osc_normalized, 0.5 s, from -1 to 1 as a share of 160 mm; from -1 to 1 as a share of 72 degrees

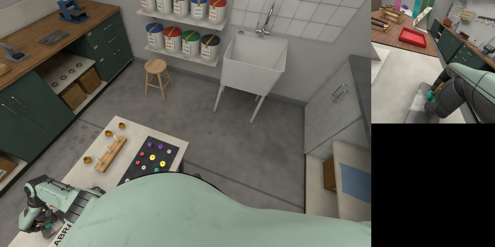R 350 578 46, -15 -4 -99, -30 95 0, 20, tips 19 29 149, 20 84 150, 8 53 88, -14 49 80. Base. Camera 98 -23 953, 53 -18 -83, -32 -95 0

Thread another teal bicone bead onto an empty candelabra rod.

[0.001, 0.000, 0.354, 0.000, 0.000, 0.000, 0.60, 0.001, -0.016, -0.001, 0.000, 0.020, -0.002, 0.000, 0.000, 0.000, 0.000, 0.000, 0.000, 0.000, 0.000, 0.000]
